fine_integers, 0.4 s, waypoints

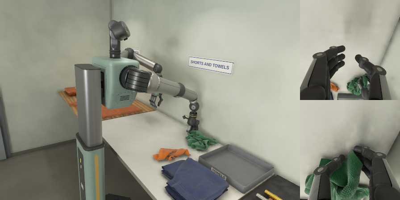R 663 -100 18, 0 -1 -100, 98 21 0, 23, tips 0 -22 145, 23 19 146, 0 19 147, -23 19 147. L 524 198 192, 1 1 -100, 100 0 1, 25, tips 0 23 145, 23 -21 146, 0 -20 147, -23 -21 147. Base. Camera -425 -1058 722, 55 78 -30, 83 -56 5
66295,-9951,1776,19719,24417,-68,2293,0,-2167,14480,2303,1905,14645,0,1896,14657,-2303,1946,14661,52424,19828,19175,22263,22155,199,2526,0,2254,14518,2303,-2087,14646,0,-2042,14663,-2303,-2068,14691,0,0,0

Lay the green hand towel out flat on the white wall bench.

66509,-10403,1533,19695,24430,-119,0,0,-297,13772,2303,770,14288,0,734,14301,-2303,849,14395,52447,19811,19171,22269,22161,202,2563,0,2246,14550,2303,-2057,14675,0,-2077,14673,-2303,-2146,14721,-14,-23,-2
